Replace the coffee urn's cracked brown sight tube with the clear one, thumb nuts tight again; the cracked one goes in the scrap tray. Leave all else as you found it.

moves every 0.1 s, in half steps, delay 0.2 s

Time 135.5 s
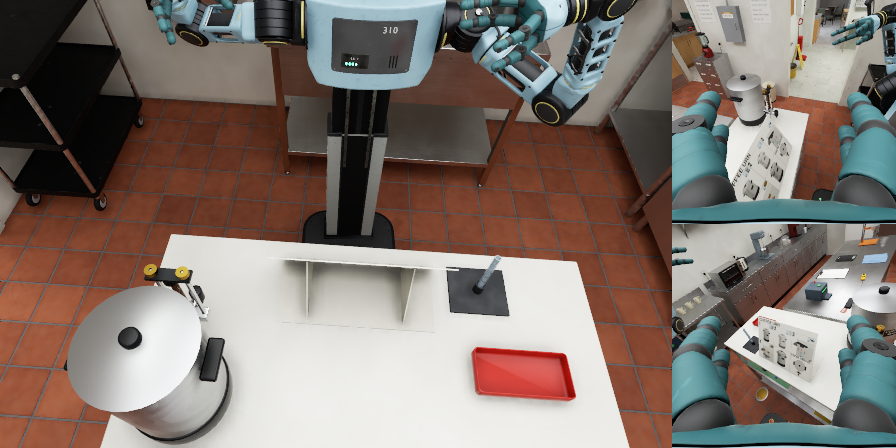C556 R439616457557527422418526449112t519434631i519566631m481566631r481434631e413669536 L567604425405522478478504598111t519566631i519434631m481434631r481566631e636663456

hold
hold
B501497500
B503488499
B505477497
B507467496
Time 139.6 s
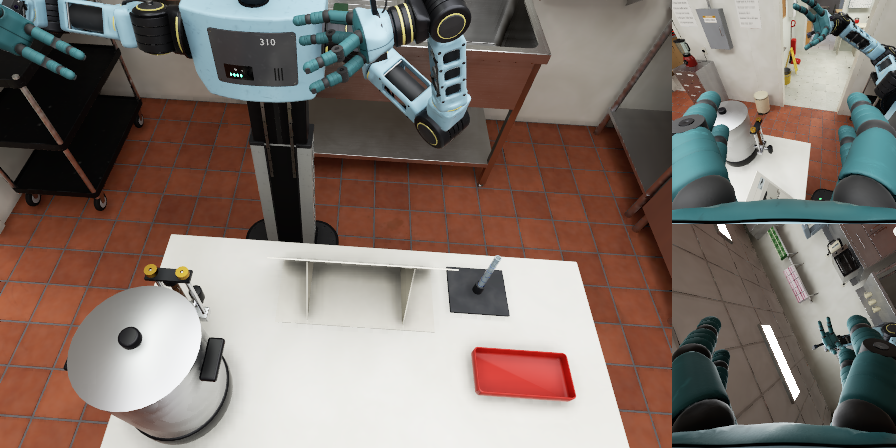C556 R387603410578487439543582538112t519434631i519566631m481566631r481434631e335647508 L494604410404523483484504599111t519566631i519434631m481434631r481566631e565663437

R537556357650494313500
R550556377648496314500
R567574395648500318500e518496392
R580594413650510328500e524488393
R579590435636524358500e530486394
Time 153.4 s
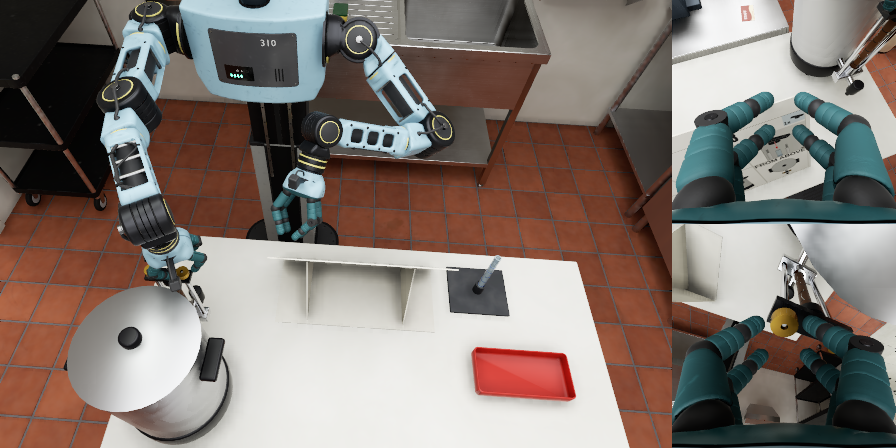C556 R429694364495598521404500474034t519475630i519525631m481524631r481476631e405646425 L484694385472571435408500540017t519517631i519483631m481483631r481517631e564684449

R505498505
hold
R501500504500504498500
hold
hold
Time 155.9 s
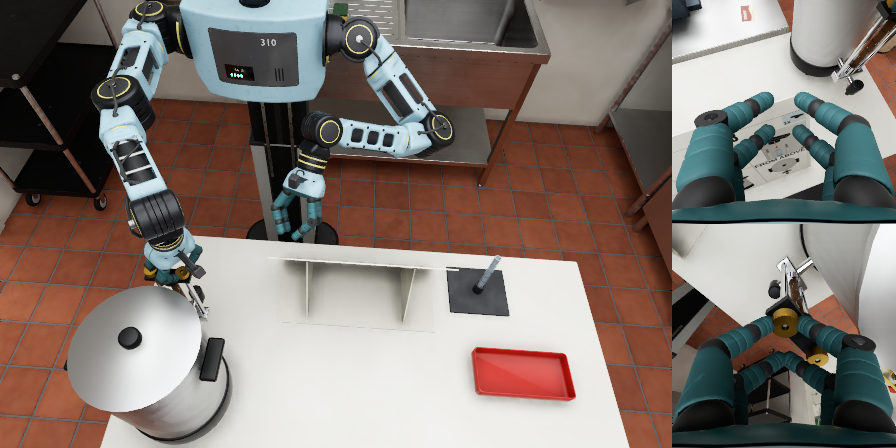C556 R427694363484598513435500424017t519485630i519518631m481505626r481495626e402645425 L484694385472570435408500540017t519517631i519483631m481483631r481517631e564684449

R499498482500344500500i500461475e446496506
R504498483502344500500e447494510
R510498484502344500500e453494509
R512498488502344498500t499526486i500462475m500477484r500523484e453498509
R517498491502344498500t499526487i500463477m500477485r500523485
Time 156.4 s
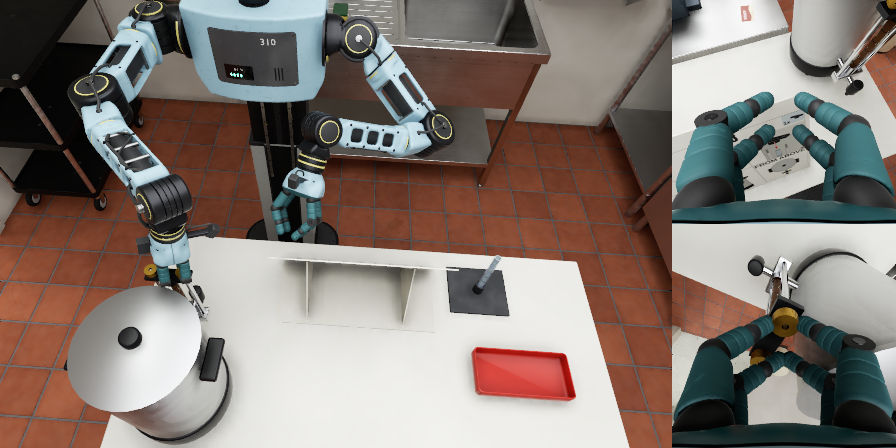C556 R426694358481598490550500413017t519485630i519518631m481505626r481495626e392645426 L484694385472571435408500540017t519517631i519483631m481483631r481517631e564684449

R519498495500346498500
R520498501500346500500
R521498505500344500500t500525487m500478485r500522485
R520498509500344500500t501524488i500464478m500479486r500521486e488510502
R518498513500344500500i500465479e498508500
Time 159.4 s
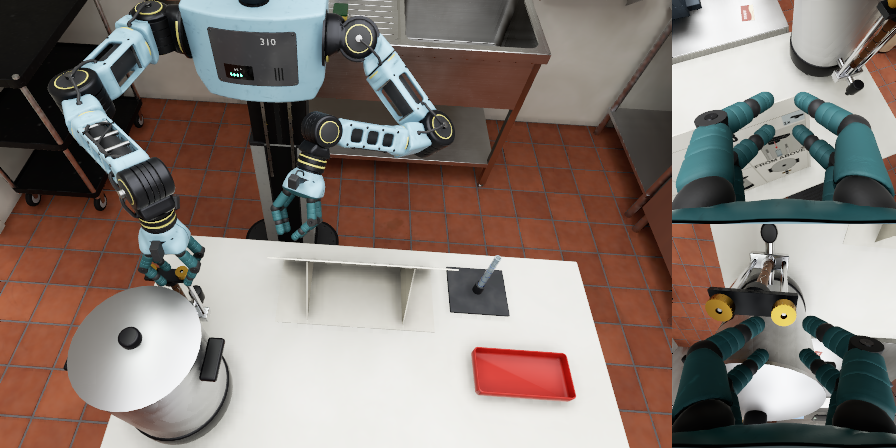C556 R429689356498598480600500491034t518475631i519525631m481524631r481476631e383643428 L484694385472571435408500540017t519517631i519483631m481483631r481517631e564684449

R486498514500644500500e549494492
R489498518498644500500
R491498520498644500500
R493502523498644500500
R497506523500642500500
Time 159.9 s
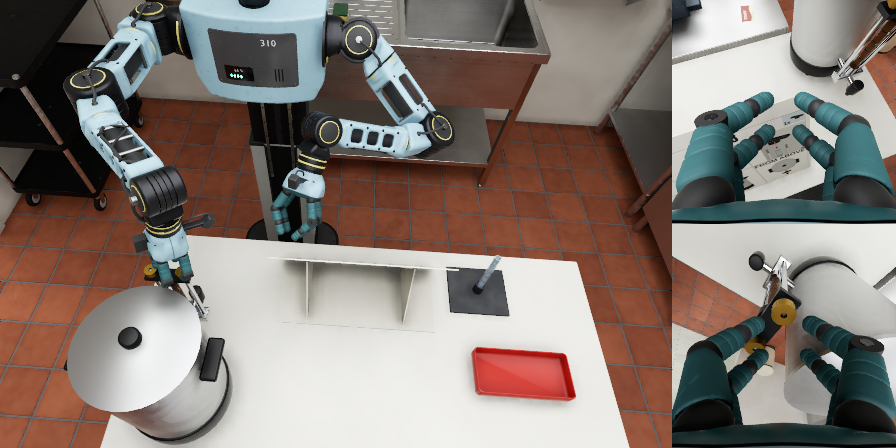C556 R426689358482598491543500410033t518475631i519525631m481525631r481476631e391641426 L484694385472570435408500540017t519517631i519483631m481483631r481517631e564685449

R501514522500642500500
R505520521500642502500
R509522521500644502500
R511520519500644502500
R515512516498644500500
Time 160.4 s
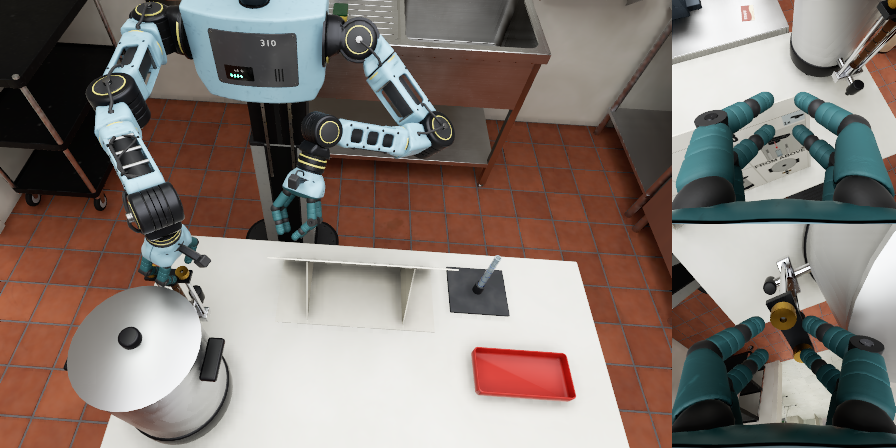C556 R426692362483598512445500416033t518475631i519525631m481525631r481476631e401644425 L484694385472571435408500540017t519517631i519483631m481483631r481517631e564685449

R514504512498644500500e500502502
R516502510500642500500e484502500
R513500506500636500500
R509500505500598500500
R505498503500554500500
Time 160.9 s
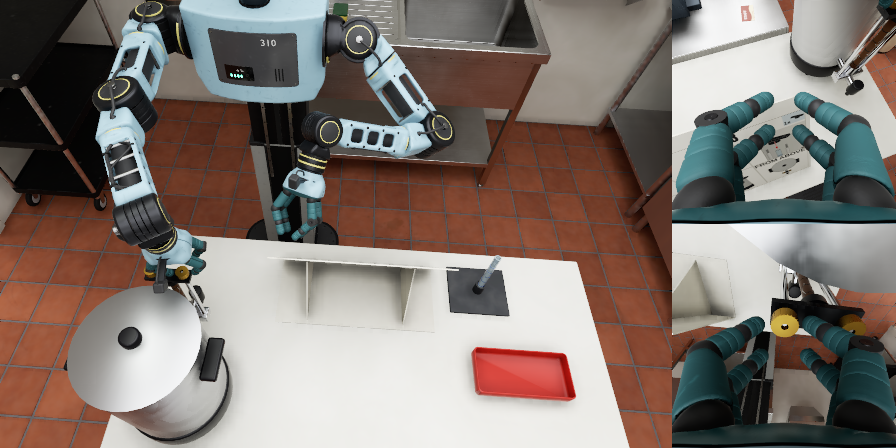C556 R430694364501598521400500504033t518475631i519525631m481525631r481476631e403645425 L484694385472570435408500540017t519517631i519483631m481483631r481517631e564684449

hold
hold
hold
hold
R497498507500498500500t500510500i500491500m500495500r500505500
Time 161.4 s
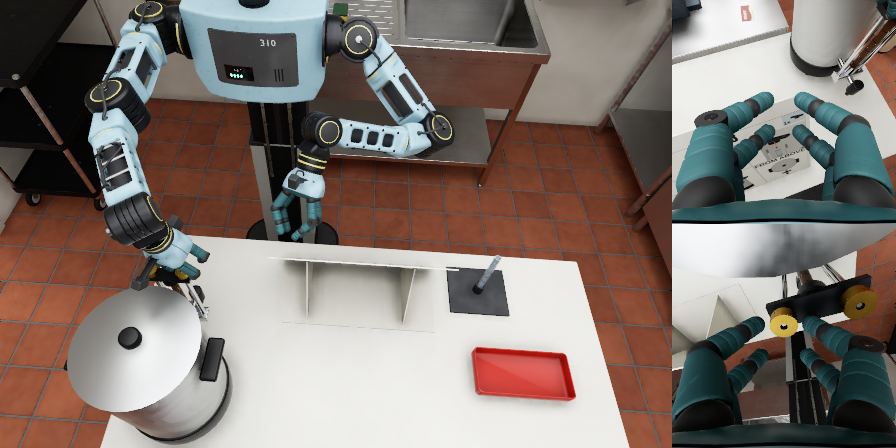C556 R431694364507598520407500536033t518475631i519525631m481525631r481476631e399646425 L484694385472571435408500540017t519517631i519483631m481483631r481517631e564684449

R497498507500496500500
R497498507500494500500t500505500i500496500m500495500r500505500
R497500505500494500500t500499500i500501500m500495500r500505500
R495500505500488500500m500495500r500505500
R495500507500480500500t500510497i500486496m500488496r500512496
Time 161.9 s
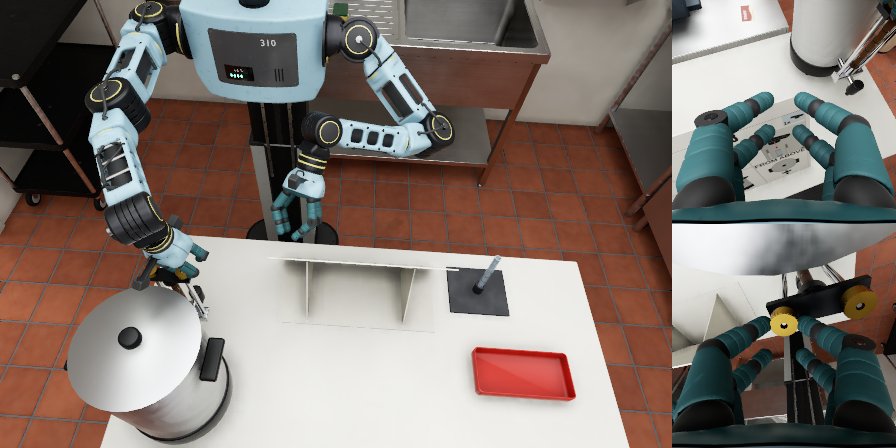C556 R431694364507598520406500534022t518481631i519519631m481520631r481481631e400646425 L484694385472571435408500540017t519517631i519483631m481483631r481517631e564684449

R493498507500456500500t500527487i500463479m500467480r500534480
R489498508500430500500t500538475i500450458m500455460r500545460
R484498504500398500500m500464467r500536467
R480498503498372500500t500533480i500454464m500469474r500531473
R480496499500354498500t500531482i500455467m500471477r500529476
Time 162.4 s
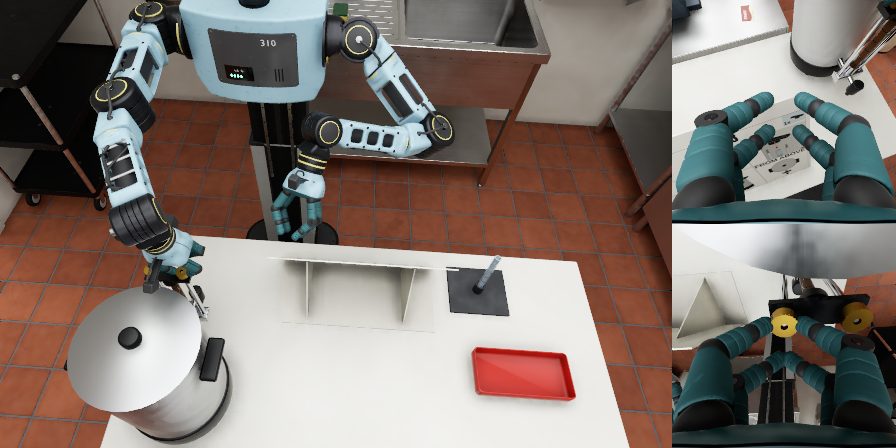C556 R430694364501598521400500507017t518484630i519517630m481505626r481496626e402646425 L484694385472571435408500540017t519517631i519483631m481483631r481517631e564684449

R479496495500346498500t500530483i500456468m500472478r500528477e486490502
R482496491500344500500t500529483i500457469m500472479r500528478
R486496488500344500500t501529484i500457470m500473480r500527479
R490496485500344500500
R494498485502344500500
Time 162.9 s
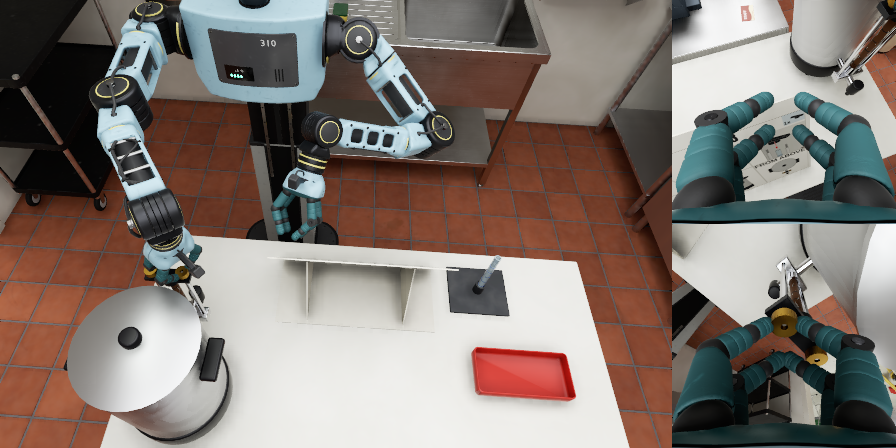C556 R426694363483598511444500417017t518484630i519517631m481505626r481496626e402645425 L484694385472570435408500540017t519517631i519483631m481483631r481517631e564685449

R500498484500344500500e452494503
R506498485500344500500t499528485i500458471m500474481r500526480e449496508
R510498486500344500500e453494507
R513498490502344500500
R515498494502346500500
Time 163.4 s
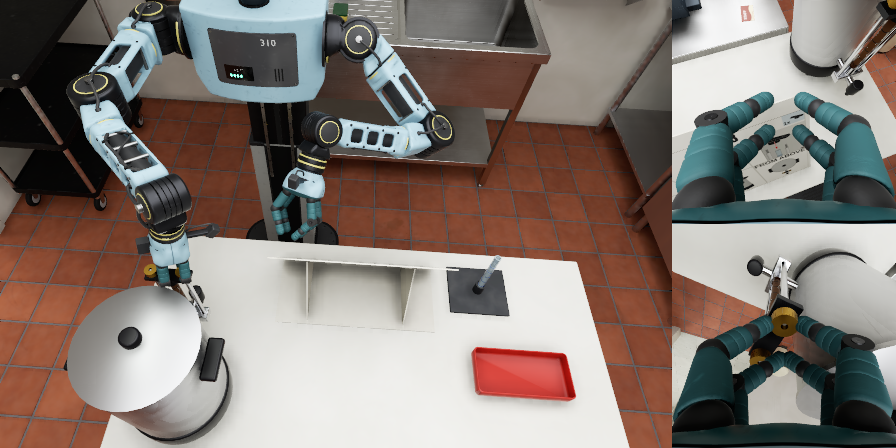C556 R426694359481598491540500408017t519484630i519517631m481505626r481495626e391644426 L484694385472570435408500540017t519517631i519483631m481483631r481517631e564684449

R518496497502346500500
R518496501500344500500
R519496507500344500500e481510505
R518496511500344500500e487506506
R517498516500344500500e502506498
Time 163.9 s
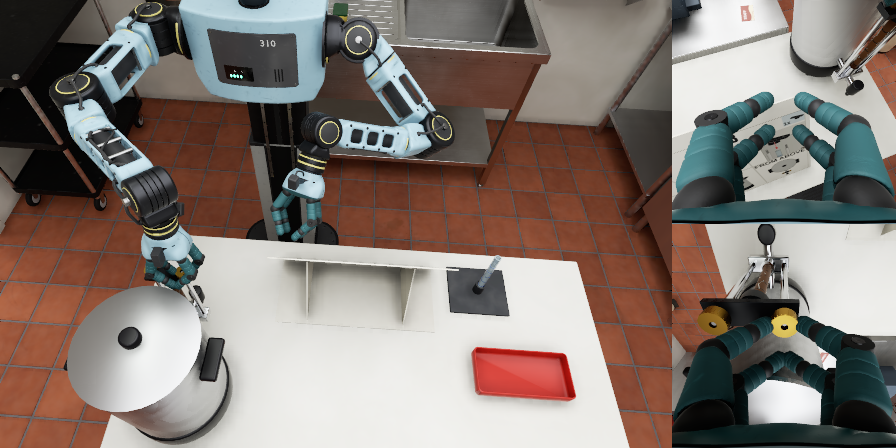C556 R430694356501598480600500506017t518484630i519517631m481505626r481495626e382645428 L484694384472571435408500540017t519517631i519483631m481483631r481517631e564684449

R513498518500344500500e510510497
R512498523500344500500e523508490
R506496525500344500500r500526481e531506491
R502496524500352500500e543502487
R499498520500394500500e535502491
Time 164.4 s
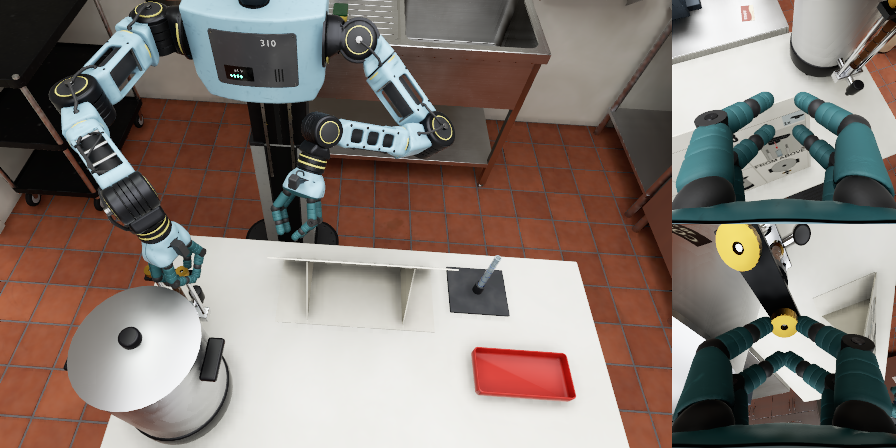C556 R433694358519598492539500592017t518484630i519517631m481505626r481495626e381647428 L484694385472571435408500540017t519517631i519483631m481483631r481517631e564684449

R498498514500442500500e525500492
Re514500496
R497498507500494500500
hold
hold
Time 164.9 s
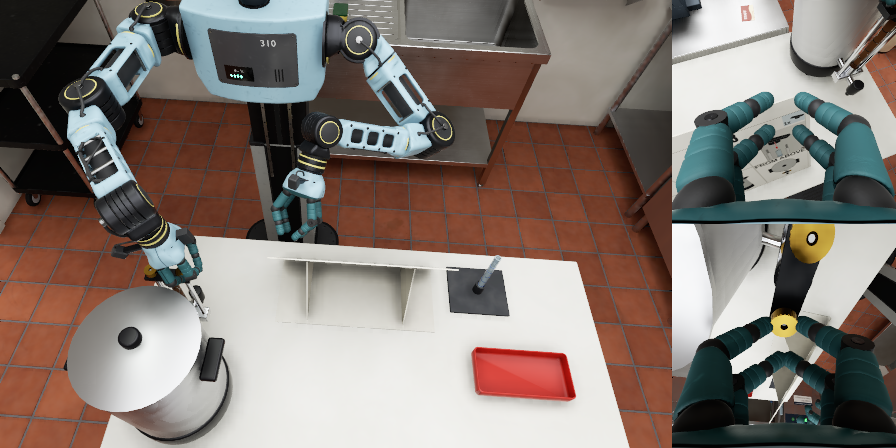C556 R434694361521598504481500598017t518484630i519517631m481505626r481495626e386647427 L484694385472571435408500540017t519517631i519483631m481483631r481517631e564684449

Rt500527486i500459472m500475482r500525481
R499496506500506500500t500515494i500477489m500486492r500514492
R499496504500510500500t500501500i500499500m500499500r500500501
R498492502500530500500t500498500i500502500m500502500r500498500
R498486498500556500500t500497500i500504500m500504500r500496500
R497480492500588500500t500494500i500507500m500510502r500490501
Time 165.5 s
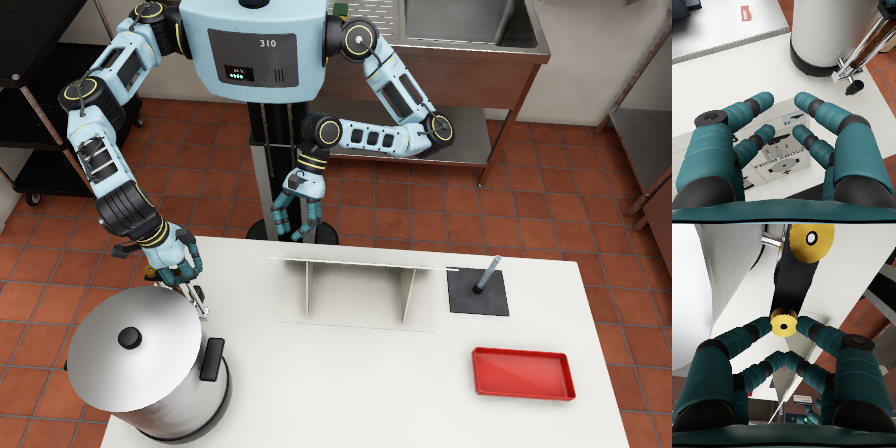C556 R434694361521598504482500598019t518482631i519518631m481506626r481494627e386647427 L484694385472571435408500540017t519517631i519483631m481483631r481517631e564684449

R496476488500614500500t500494500i500506500m500512503r500487503e479484507
R492478487500632500500t500496500i500503500m500512503r500487503
R490484487500640500500t500499500m500509502
R486492490500642500500m500506502r500494502
R485494492500644500500
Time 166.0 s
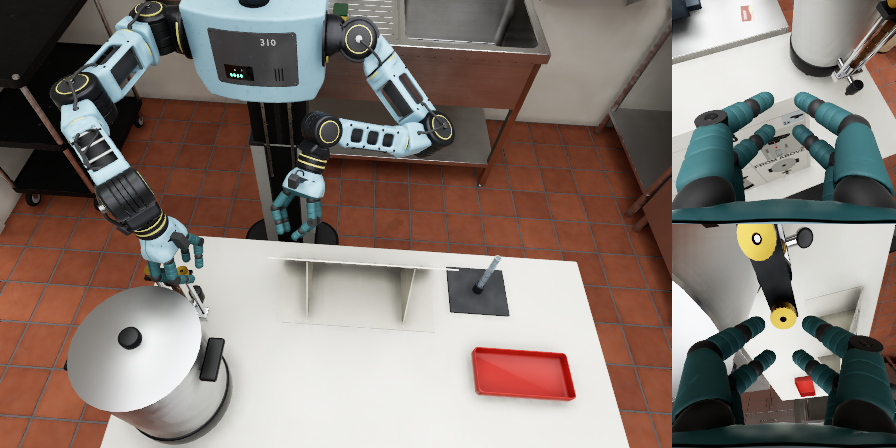C556 R433690359519598491542500591034t518475631i519525631m481518629r481482629e382645428 L484694385472570435408500540017t519517631i519483631m481483631r481517631e564684449

R483496496500644500500m500502501e512484498
R482498501498644500500
R480498503498644500500m500501500
R481498505498644500500
R483498511500644498500
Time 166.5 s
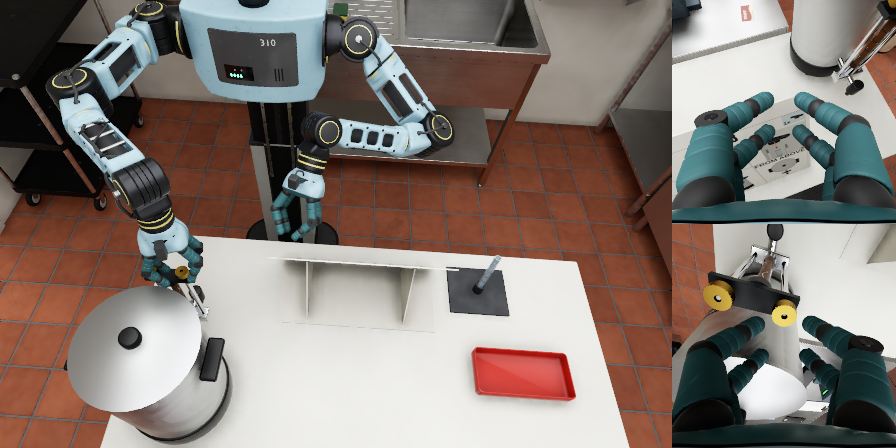C556 R430689356504598480598500521033t518475631i519525631m481524631r481476631e382643428 L484694385472571435408500540017t519517631i519483631m481483631r481517631e564685449

R484498515500644500500e549494489
R487498518500644500500e551492490
R489498518498644500500
R493500519498644500500
R497504521498644500500
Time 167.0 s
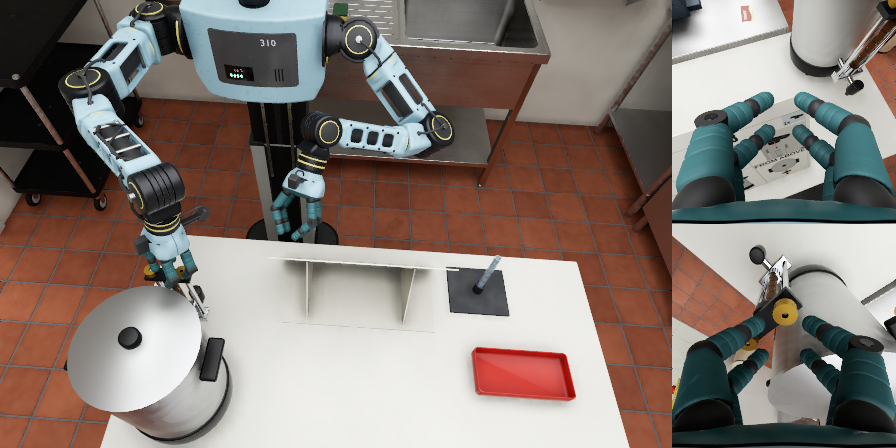C556 R426689358485598486569500427033t518475631i519525631m481525631r481476631e390641426 L484694385472570435408500540017t519517631i519483631m481483631r481517631e564684449

R499510522500644500500
R503518522500642502500
R507522521500642502500
R511522519500642502500e541510502
R513516518498644500500e524506500 Le500498500
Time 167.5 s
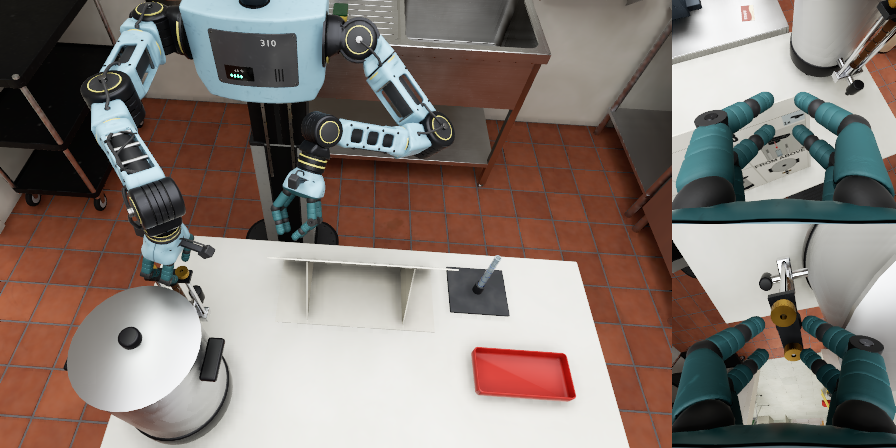C556 R426690362481598508463501407033t518475631i519525631m481525631r481476631e400643425 L484694385472571435408500540017t519517631i519483631m481483631r481517631e564685449

R514508514498644500500
R514504512498644500500
R513498506500644500500
R511500504500618500500
R507500505500576500500
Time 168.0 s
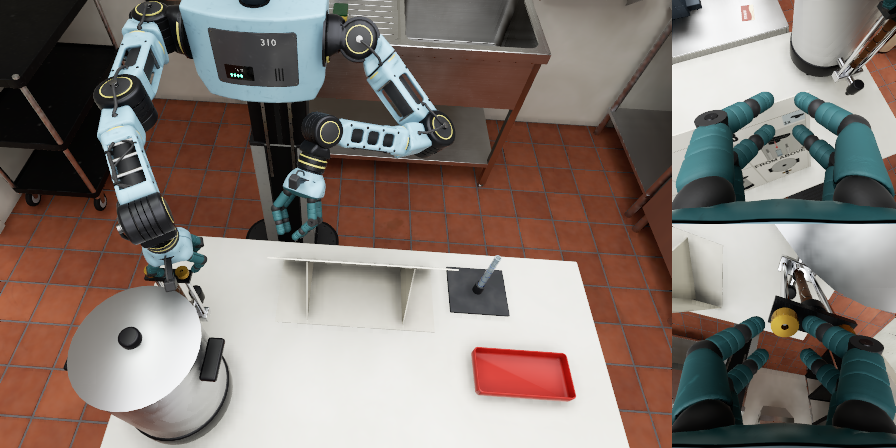C556 R429694364497598520401500484033t518475631i519524631m481525631r481476631e403645425 L484694385472570435408500540017t519517631i519483631m481483631r481517631e564684449

hold
hold
hold
R499498504
hold
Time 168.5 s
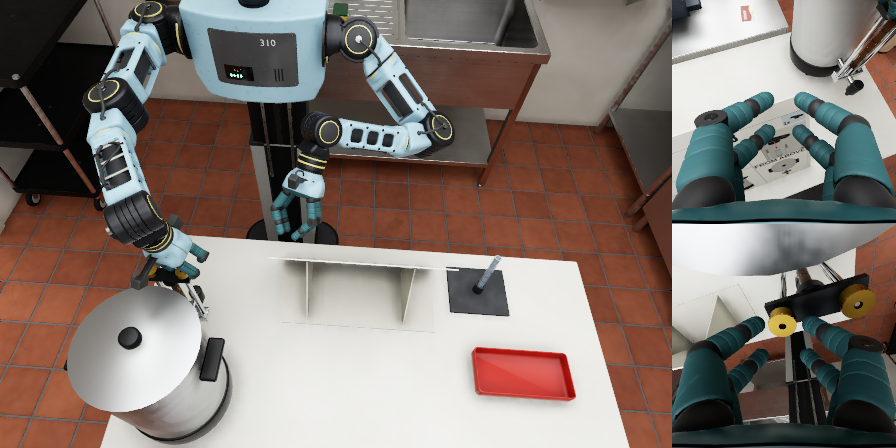C556 R431694364507598519407500537033t518475631i519525631m481525631r481476631e399647425 L484694385472570435408500540017t519517631i519483631m481483631r481517631e564684449

R499498504
Rt500505500i500495500m500495500r500505500
R499498504500498498500t500510500
R499498504500496498500t500505500r500505500
R499498504500494500500t500505500i500496500m500495500r500505500
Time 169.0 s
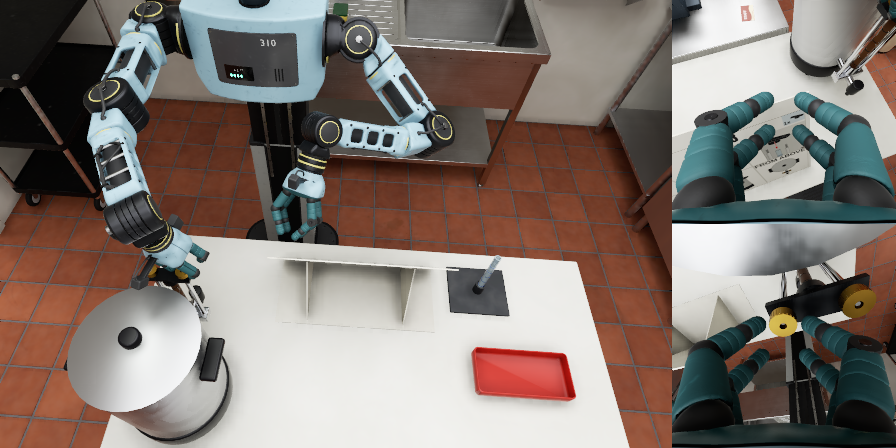C556 R431694364507598519407500536028t518478631i519522631m481522631r481478631e399646425 L484694385472571435408500540017t519517631i519483631m481483631r481517631e564684449

R497500505500492500500t500499500i500496500m500495500r500505500
R495500505500488500500t500501500i500499500m500499500r500501500
R495500507500480500500t500517493i500476489m500478490r500523489
R493498507500458500500t500531482i500458471m500460471r500541470
R489498506500430500500t500537475i500452459m500457461r500544460
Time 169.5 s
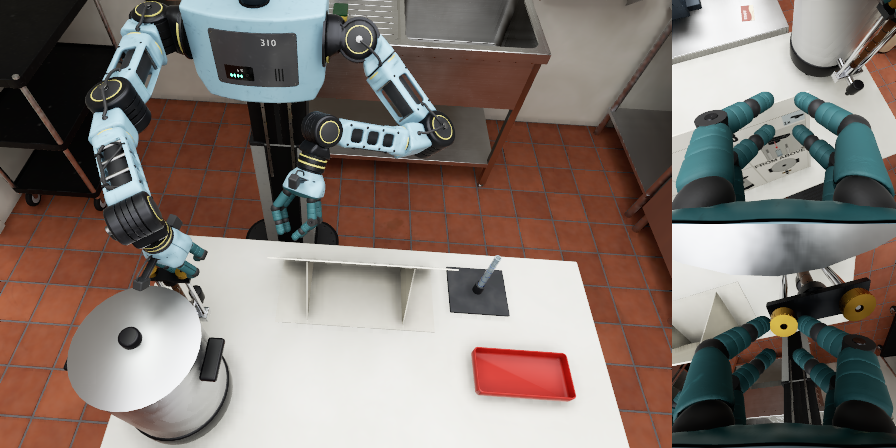C556 R431694364507598520405500531021t518481631i519519631m481516631r481484631e400646425 L484694385472570435408500540017t519517631i519483631m481483631r481517631e564684449

R484498504500396500500t500533480i500455465m500468473r500532472
R480496503500370500500t500531481i500456466m500469475r500531474
R480496499498354500500t500530482i500456467m500470476r500530475e508488499
R479498495500348500500e490490500
R482498491500344500500e472490502
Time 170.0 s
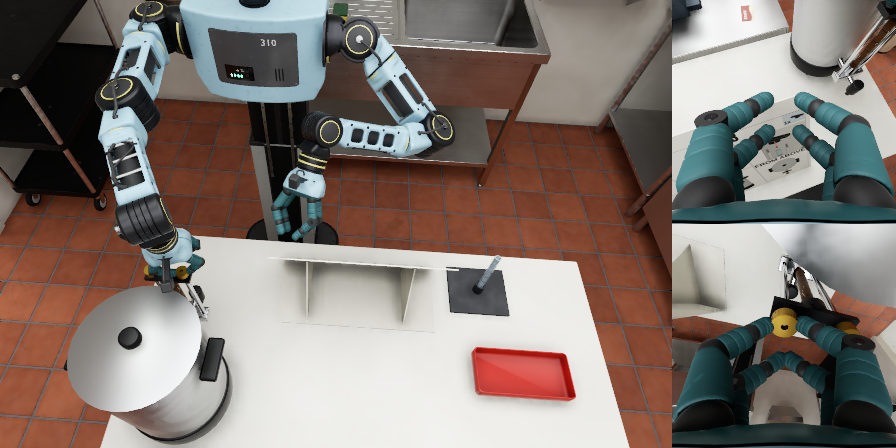C556 R428694364494598520405500469017t518484630i519517630m481505626r481496626e404645425 L484694385472570435408500540017t519517631i519483631m481483631r481517631e564684449

R486496488500344500500i500457468m500471477r500530476e462490502
R490498485500344500500
R493496483500344500500
R500496484502344500500
R504496483502344500500
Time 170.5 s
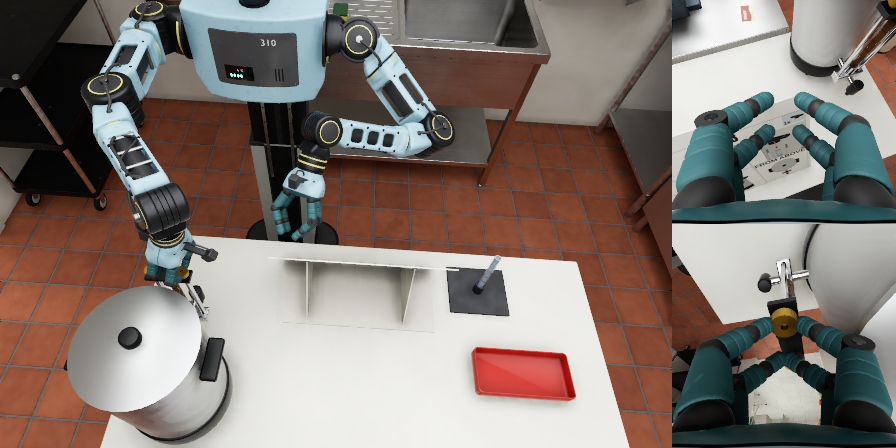C556 R425694361479598503485500401017t518484630i519517630m481505626r481496626e398643425 L484694385472570435408500540017t519517631i519483631m481483631r481517631e564684449

R508498487502344500500e451496509
R512498488500346498500
R515498492500346498500
R517498495500344500500t501529483r500529476
R518496501500344500500
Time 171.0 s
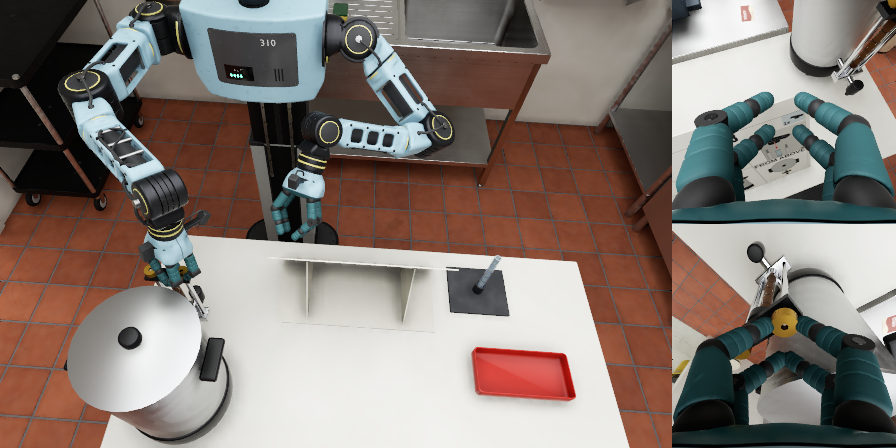C556 R427694357486598484575500434017t518484630i519517630m481505626r481496626e387643427 L484694385472570435408500540017t519517631i519483631m481483631r481517631e564684449

R519498505500344500500e481508505
R518498511500344500500
R517496516500344500500
R513498518500344500500
R511498521500344500500
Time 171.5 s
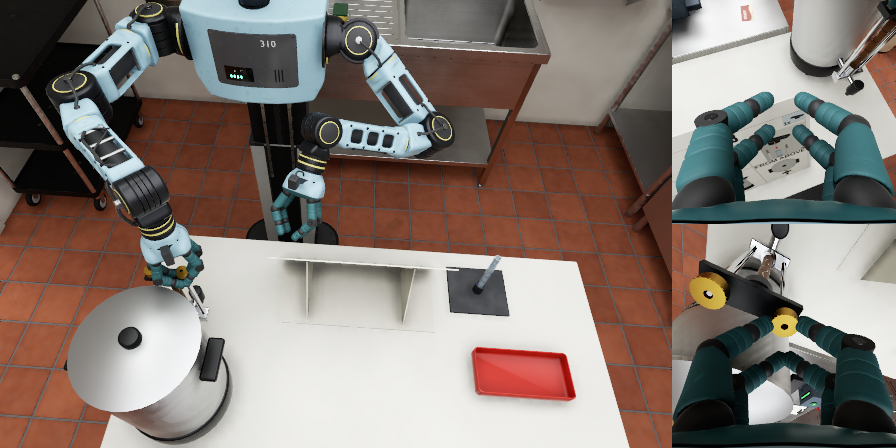C556 R432694356510598482587500548017t519484630i519517630m481505626r481496626e381645429 L484694385472571435408500540017t519517631i519483631m481483631r481517631e564685449

R506498523500344500500e533504489
R502498524500352500500e541500490
R499498520500394500500e533496491
R498498514500442500500
R497498509498478500500
